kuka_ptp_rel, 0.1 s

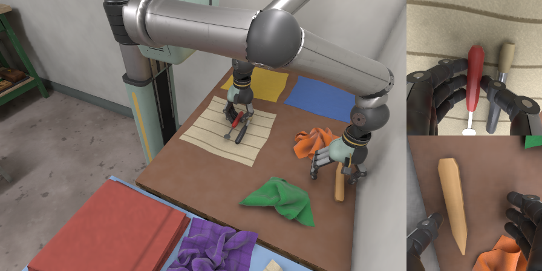R joints 96 10 -127 61 -61 22 -40, 652 -140 827, 0 -1 -100, -100 -7 0, 82, tips 0 -51 145, 23 49 146, 0 49 147, -23 49 147. L joints 96 0 -115 124 -66 -9 31, 297 -13 825, 1 0 -100, 100 1 1, 14, tips 0 16 145, 23 -16 146, 0 -16 146, -23 -16 146. Torso joints 714. Base. Camera 510 -705 1429, -34 63 -70, 89 45 -2

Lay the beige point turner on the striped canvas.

R: PTP_REL {A1 -0.16, A2 -0.01, A3 0.01, A4 0.01, A5 0.11, A6 -0.14, A7 0.06}
R: GRIP(82.5)
L: PTP_REL {A1 -0.19, A2 -0.04, A3 -0.17, A4 -0.15, A5 0.08, A6 -0.19, A7 -0.13}
L: GRIP(0.1)
